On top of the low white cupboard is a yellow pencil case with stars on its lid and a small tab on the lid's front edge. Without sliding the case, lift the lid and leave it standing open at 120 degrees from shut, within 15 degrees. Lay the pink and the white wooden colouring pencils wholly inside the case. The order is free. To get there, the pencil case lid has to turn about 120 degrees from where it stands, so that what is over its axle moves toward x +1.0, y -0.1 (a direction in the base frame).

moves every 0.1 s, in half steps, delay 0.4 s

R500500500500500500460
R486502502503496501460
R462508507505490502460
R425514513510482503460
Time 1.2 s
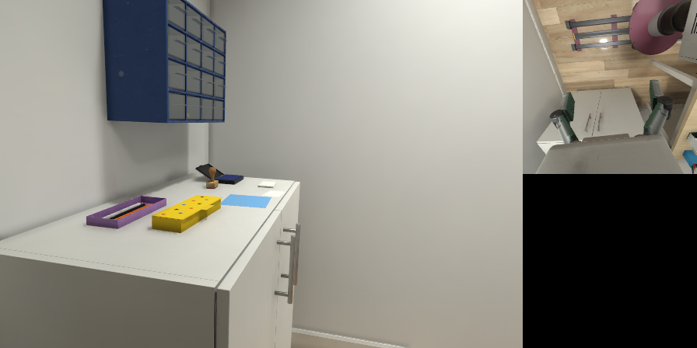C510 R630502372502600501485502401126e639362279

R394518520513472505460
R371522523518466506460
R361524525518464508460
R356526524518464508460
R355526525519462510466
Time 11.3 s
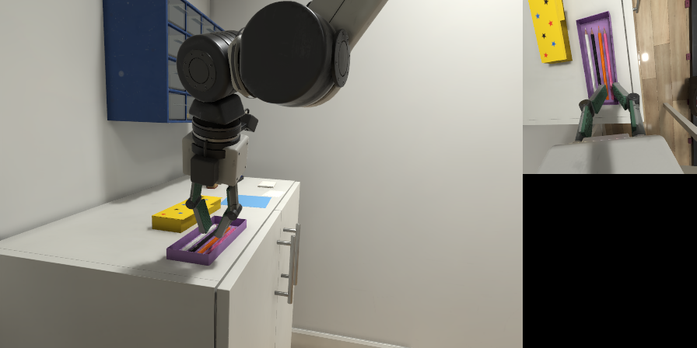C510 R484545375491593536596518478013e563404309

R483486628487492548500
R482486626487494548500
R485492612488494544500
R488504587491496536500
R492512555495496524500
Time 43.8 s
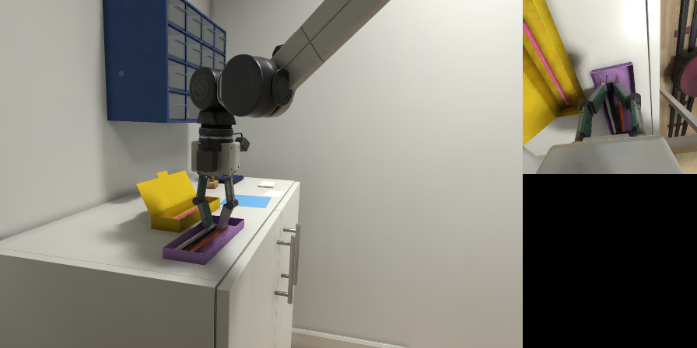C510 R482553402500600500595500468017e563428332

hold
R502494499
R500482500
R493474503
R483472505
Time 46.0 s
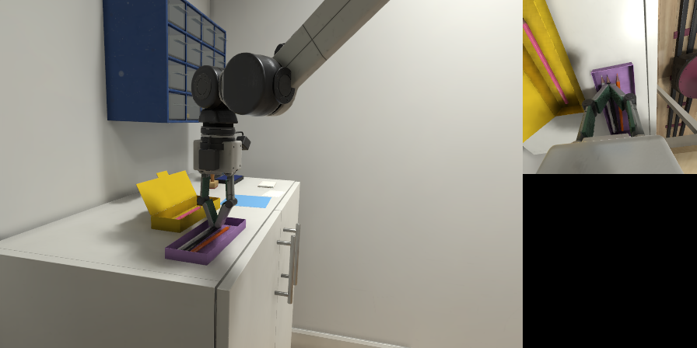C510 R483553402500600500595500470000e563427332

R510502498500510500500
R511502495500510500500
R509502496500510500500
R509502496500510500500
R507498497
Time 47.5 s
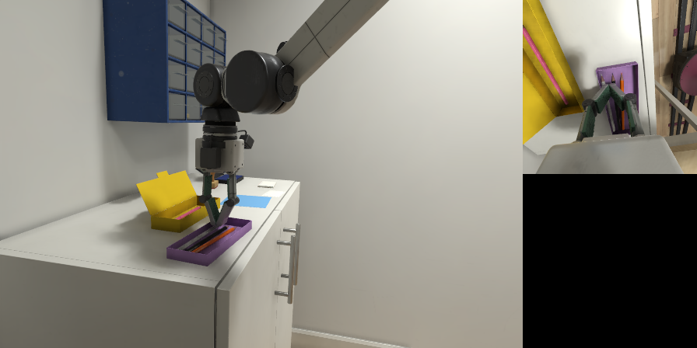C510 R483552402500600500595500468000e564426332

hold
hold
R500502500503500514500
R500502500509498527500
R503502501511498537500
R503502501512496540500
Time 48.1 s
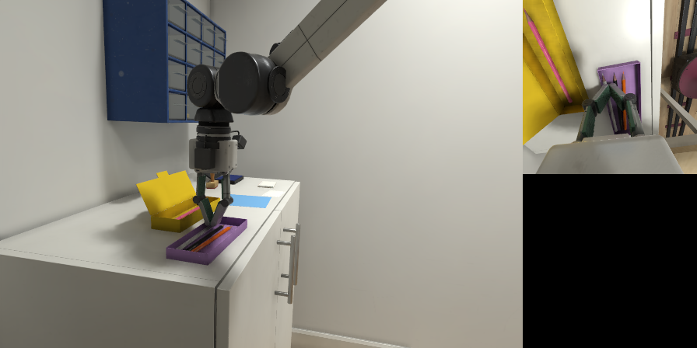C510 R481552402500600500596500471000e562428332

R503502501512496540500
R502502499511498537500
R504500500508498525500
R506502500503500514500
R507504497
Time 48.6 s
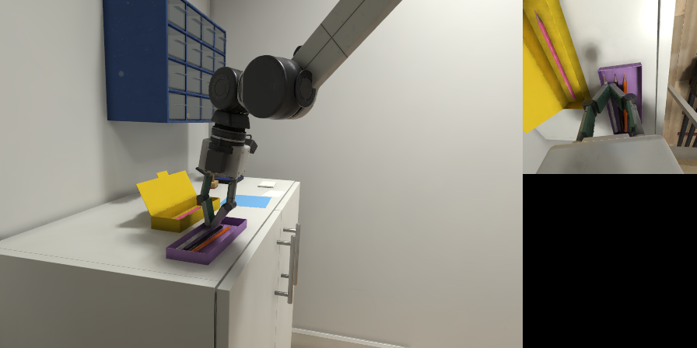C510 R481553402481598505594520473000e566422332

R507506497
R504504494
R497504488
R485504469
R478500451
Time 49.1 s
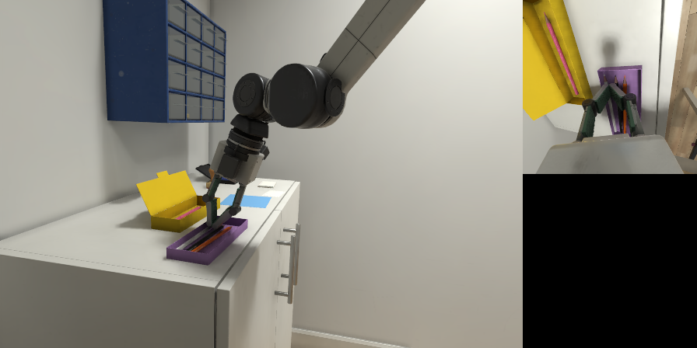C510 R482553402467594509591534474000e570417332

R476498441
R480498441
R490500454
R500502470
R510504483
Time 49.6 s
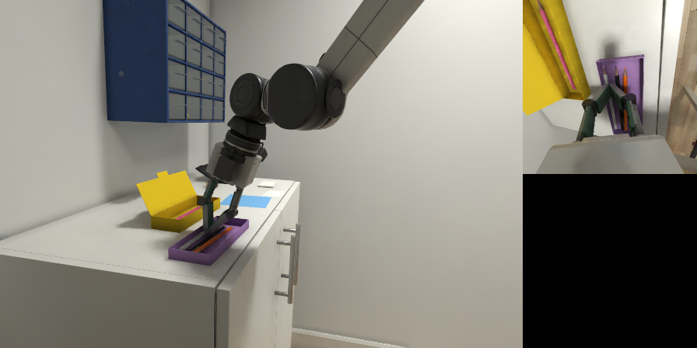C510 R480553397467594509591534474000e569416331

R515504489
R519502492
R517502495
R512500497
R504498500
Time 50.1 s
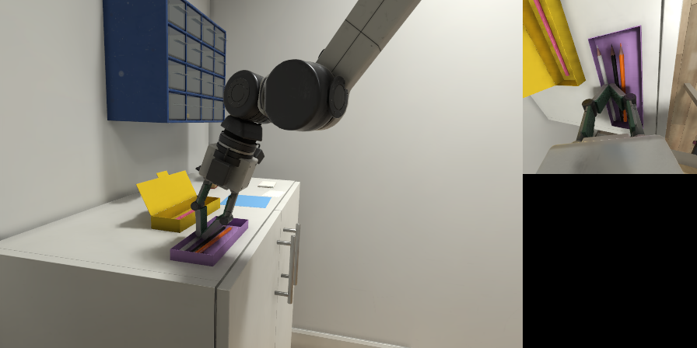C510 R479553389467594509590534474000e567414327

R493496503
R483496505
R476496505
R476500505
R483502505
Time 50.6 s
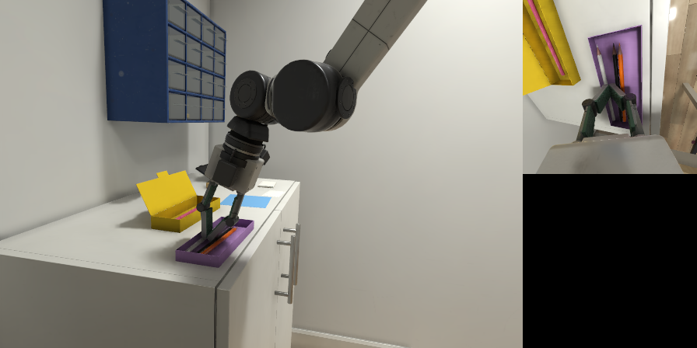C510 R481554389467594509591534474000e568413327

R491504504
R496506502
hold
R500504500
hold
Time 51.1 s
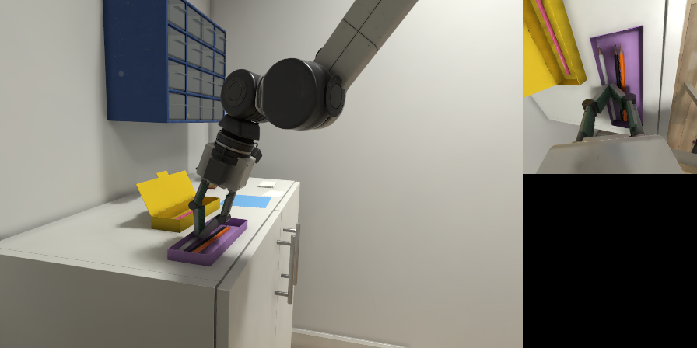C510 R478553390468594509591534474000e567414327

hold
hold
R500500500497498486500
R500498500493498473500
R500496500493498473500
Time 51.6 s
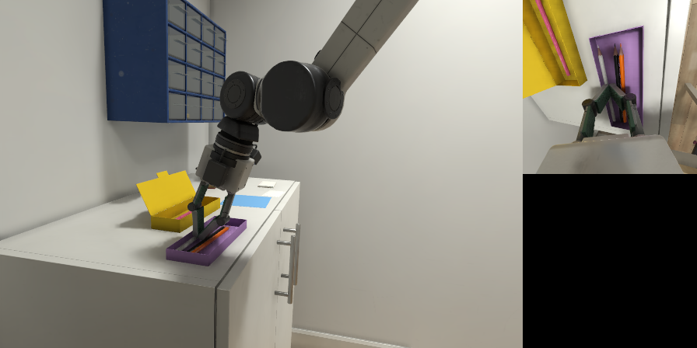C510 R477554390467594509591534474000e567415327

hold
hold
hold
hold
R500500500500500500521
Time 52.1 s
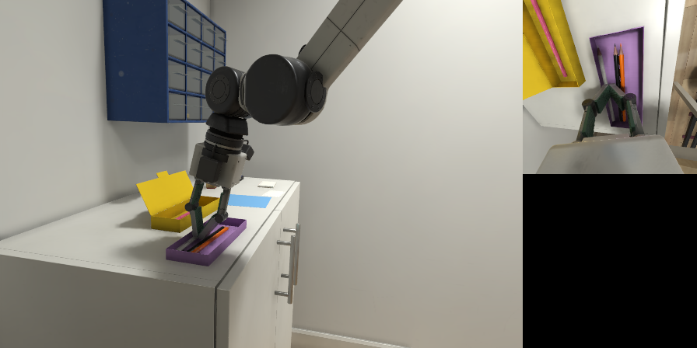C510 R477554390478597506594522474000e565417326

hold
hold
hold
hold
hold
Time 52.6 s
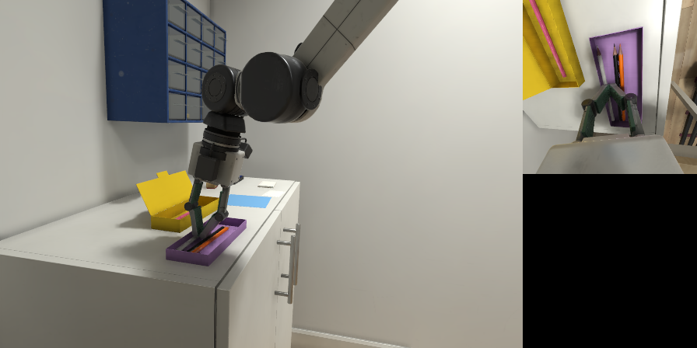C510 R477553390480598506594521474004e565417326

hold
hold
hold
hold
R498498501501500508479
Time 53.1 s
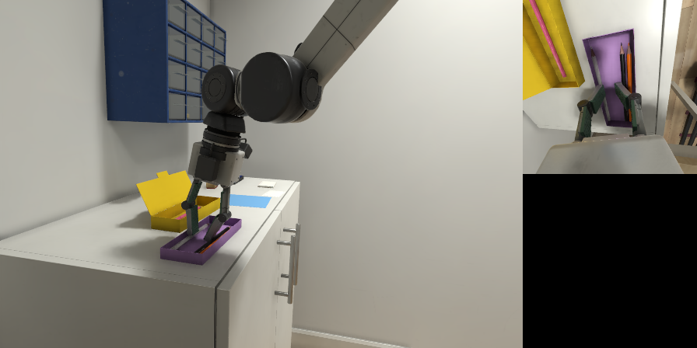C510 R477553390480598506594521474021e565417326

R494498500504498516500
R488498503505498522500
R482500503506498521500
R484502504504500516500
R490504502
R496504502
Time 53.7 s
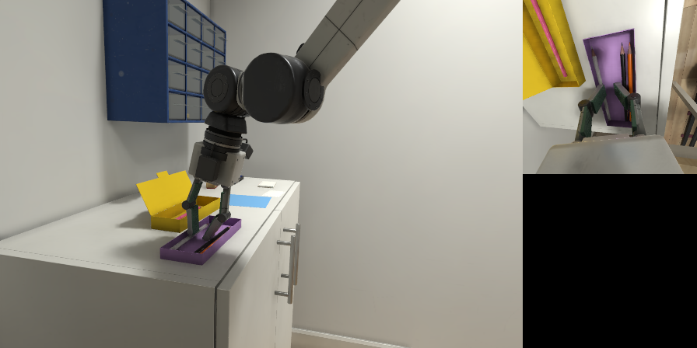C510 R477553390477597506594524475013e565417326

R498506501
R502504499
R506502498
R507502497
R509502496
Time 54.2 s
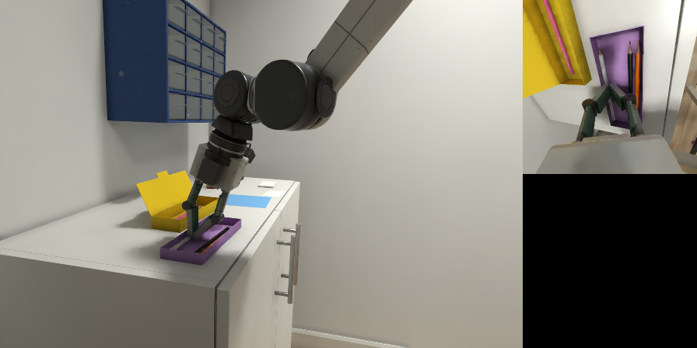C510 R475554390467594509591534476000e566416327

R509502496
R511502495
R509500496
R506496500
R500494500
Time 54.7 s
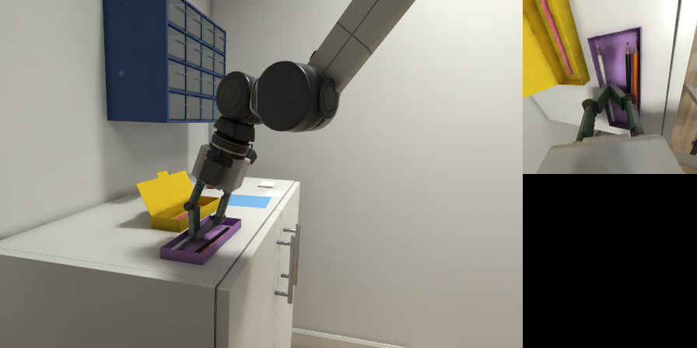C510 R476554390467594509591534476000e566416327

R494494502
R488496503
R486498503
R488500503
hold
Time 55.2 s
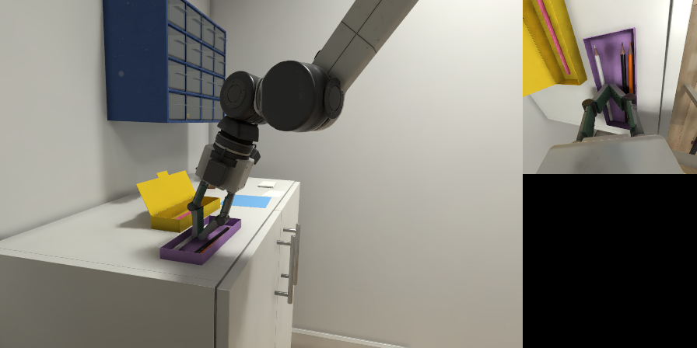C510 R477554390467594509591534476000e567415327

hold
hold
hold
R498498501
R496500502
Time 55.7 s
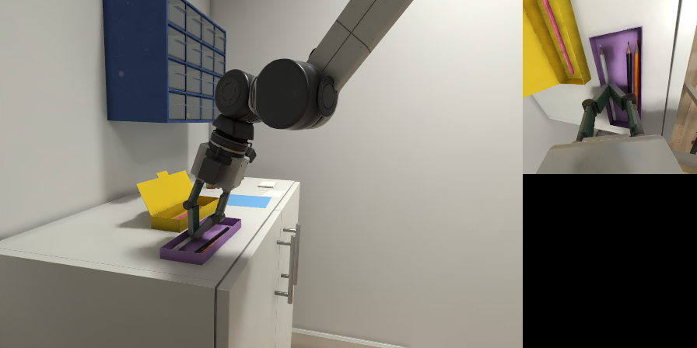C510 R475553390467594509591534476000e566416327

hold
R498504501
R498504501
R500506500
R504504498
R507502497
R510502498
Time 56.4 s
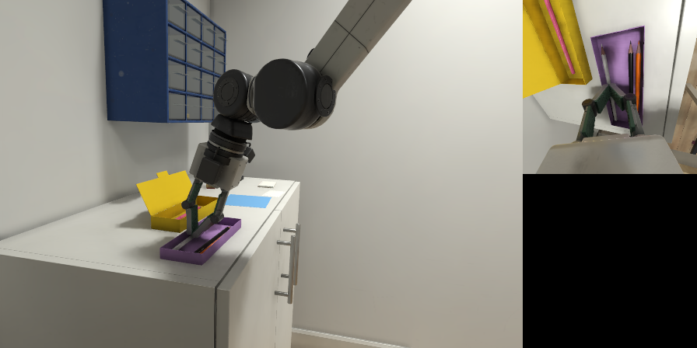C510 R475553390467594509591534476000e566416327

R510502498
R512502497
R512502497
R512502497
R512502497
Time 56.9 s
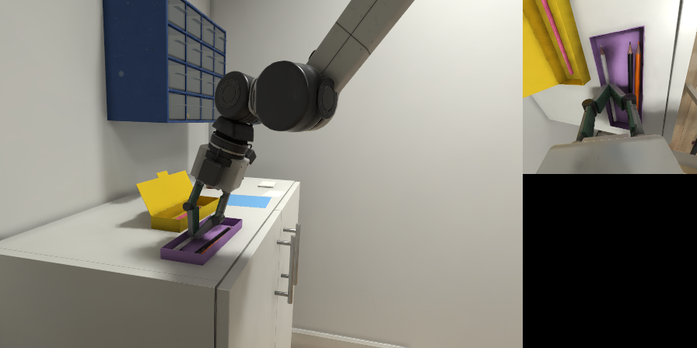C510 R475554390467594509591534476000e566416327

R511502495
R511502495
R507498497498500494500
R506496498497500488500
R500492500494500479500
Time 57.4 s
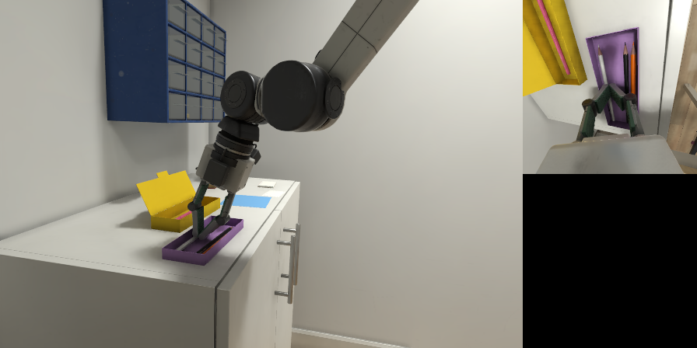C510 R478554390467594509591534476000e567415327

R496492502492500471500
R489494505491500467500
R484496504492500464500
R486498503492500469500
R490498502495500476500
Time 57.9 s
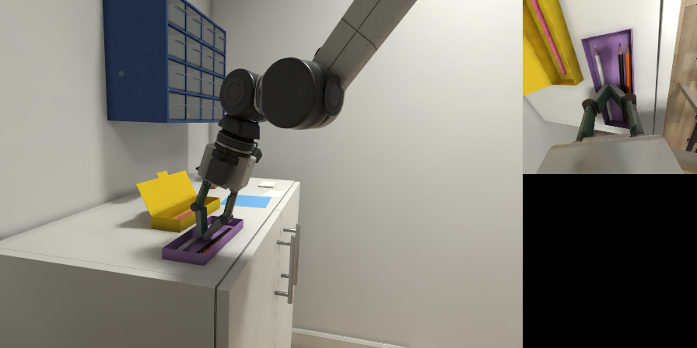C510 R479553389472596507593529475000e567415326

R494498502496500484500
hold
hold
R500500500
hold
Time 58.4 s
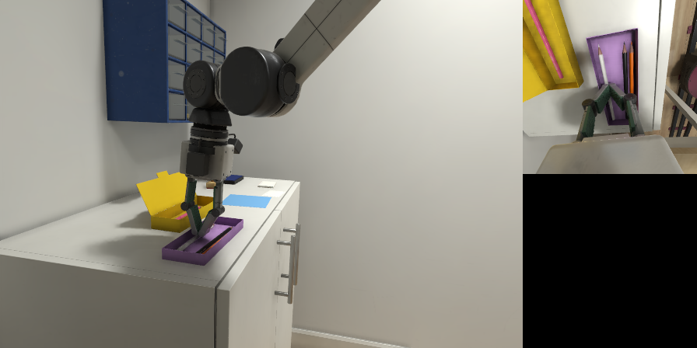C510 R477553390493600502596507474000e562422326

hold
R504500498498500490500
R506500498495500478500
R504502498492500471500
R502504499492500469500
R503504501
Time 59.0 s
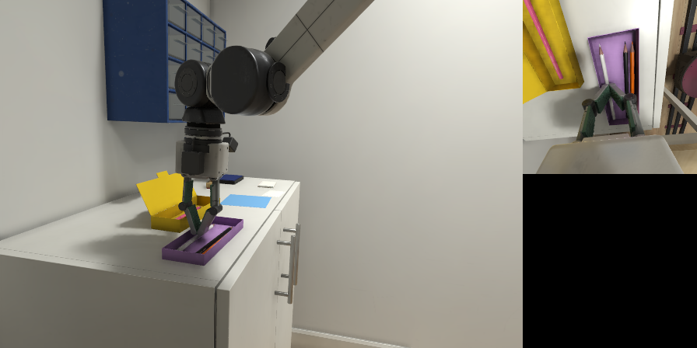C510 R477552390497600501597503474000e561423327

R502506499497500486500
R506504498
R509502496499500498500
R511502495
R514502497
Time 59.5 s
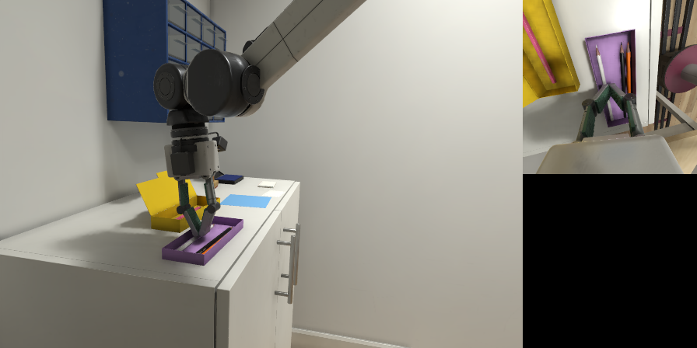C510 R477553390514599496596486475000e557431327

R510498498
R506492500
R498492501
R490496502
R490502502
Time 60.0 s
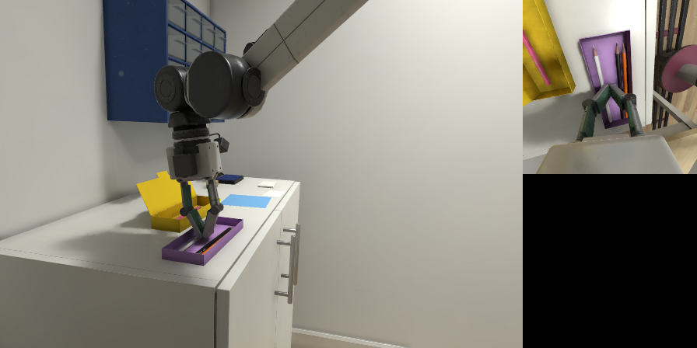C510 R479553389515599496595484475000e557431327

R492504501
R498504501
R500504500
R504504498
R510504498
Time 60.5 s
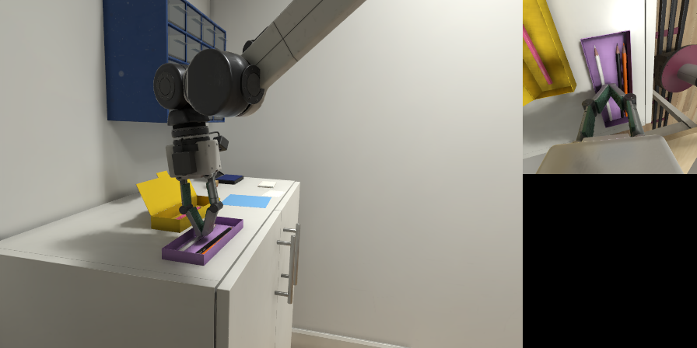C510 R478553389515599496595484475000e557431327

R512502497
R514500497
R510496498
R506492498
R498494501
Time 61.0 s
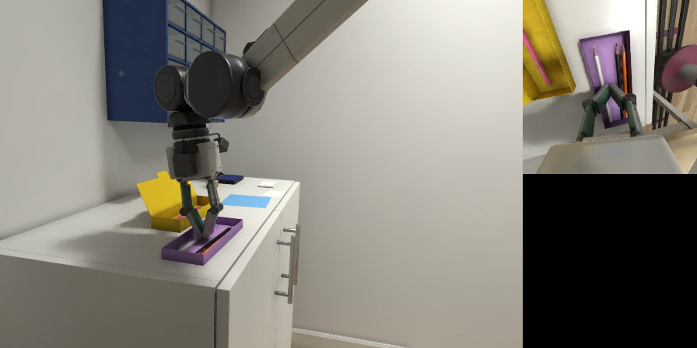C510 R479553389515599496595484475000e557431327

R490496502
R490500502
R492504501
R498506501
R500506500
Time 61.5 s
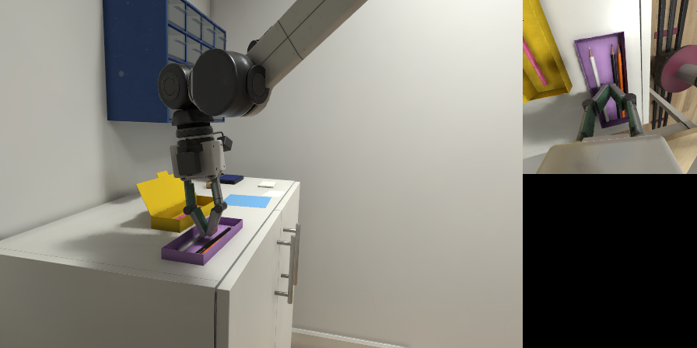C510 R480552389515599496595484475000e558429327

R506504500
R510502498
R514502497
R514500497
R510496498
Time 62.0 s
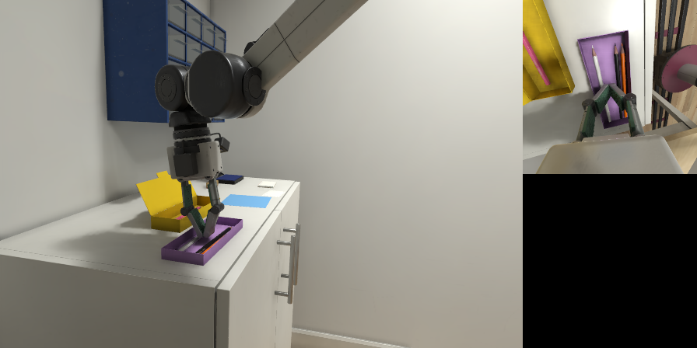C510 R479553389515599496595484475000e557431327

R506492498501500502500
R498490501502500510500
R490490502505500517500
R484492504507500523500
R481496506507500523500
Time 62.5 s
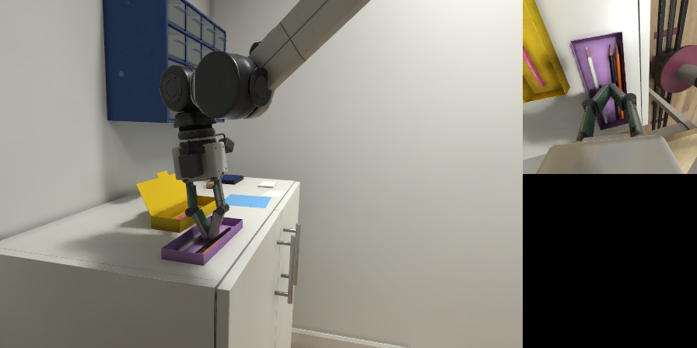C510 R482553388515599496595484475000e558429327

R484498504505500517500
hold
hold
hold
hold
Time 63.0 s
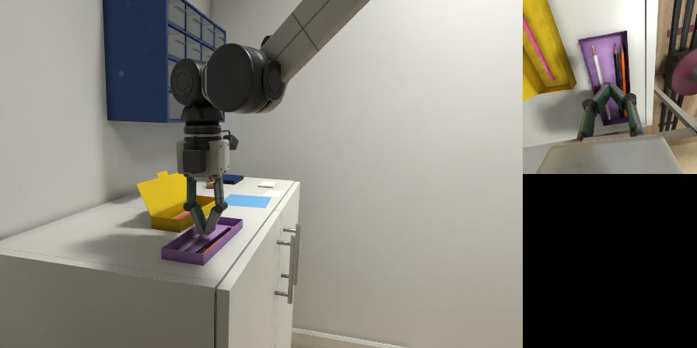C510 R479552389503600499597497474000e560424326

R496504502
R494508502
R494510500
R496510500
hold
R500506500
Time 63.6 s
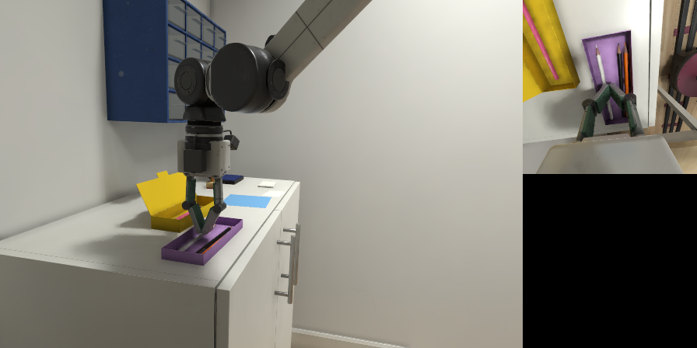C510 R478552389500600500597500474000e561423326

R504504500
R510502498
R514502497
R514502497
R512500497
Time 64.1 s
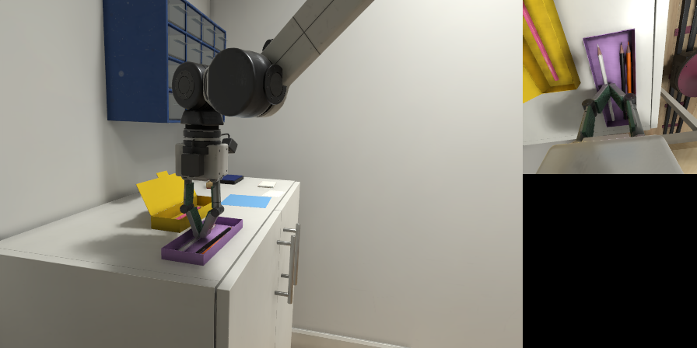C510 R478553389500600500597500474000e560424327

R506494500
R498490501
R490488502
R484492504
R484496504
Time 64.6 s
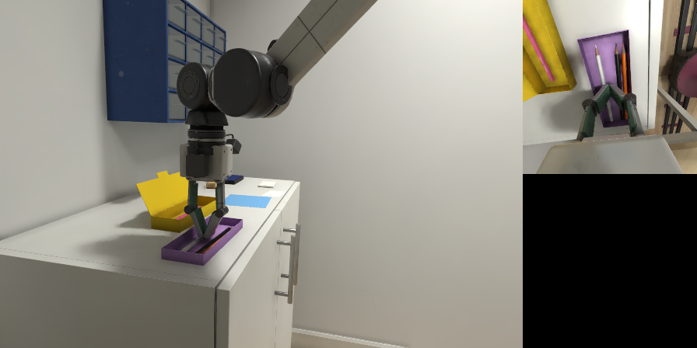C510 R480553389500600500597500474000e561423326

hold
hold
R498500501
hold
hold
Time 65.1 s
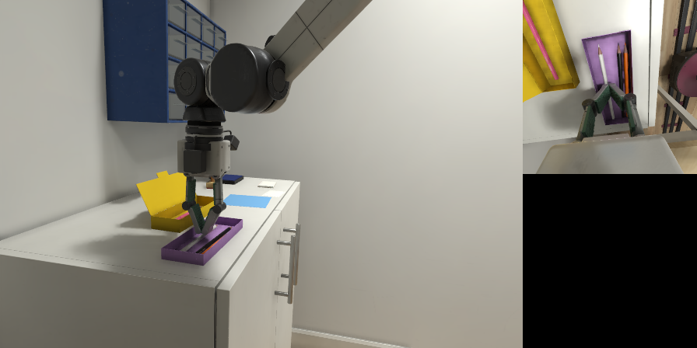C510 R478552389500600500597500474000e561423326

R498502496500502500512
R500504494
R500508494
R500510496
R502512499
R502512499
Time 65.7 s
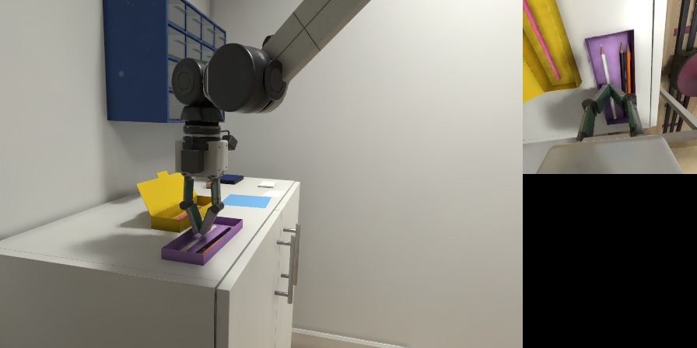C510 R477552389500600500597500474003e560424326

R506508498
R506506498
hold
R503504501
R500506500
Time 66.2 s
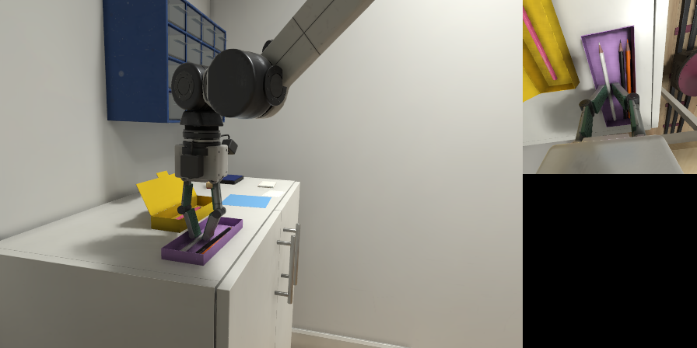C510 R478554389500600500596500474012e560424326

R500510500
R500510500
R500510500
hold
hold
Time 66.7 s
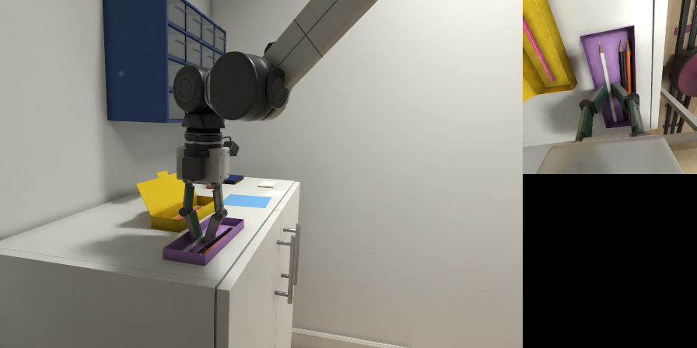C510 R478555388500600500596500474012e560424326

hold
R500510500500500500497
R500510500500500500505
hold
hold
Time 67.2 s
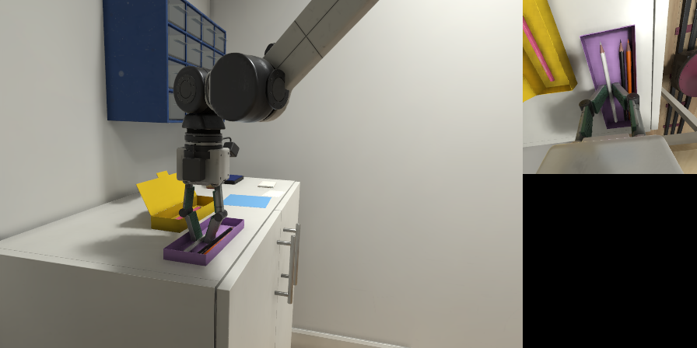C510 R478555388500600500596500474012e560425327

hold
hold
hold
hold
R498502501
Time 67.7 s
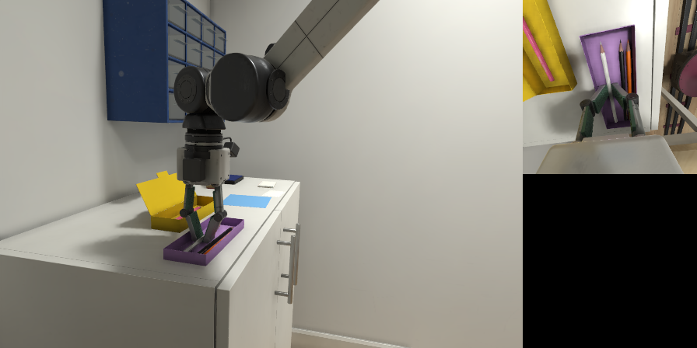C510 R478555388500600500596500474008e560425327

R498494501
R500484500
R500474500
R500476500
R500486500
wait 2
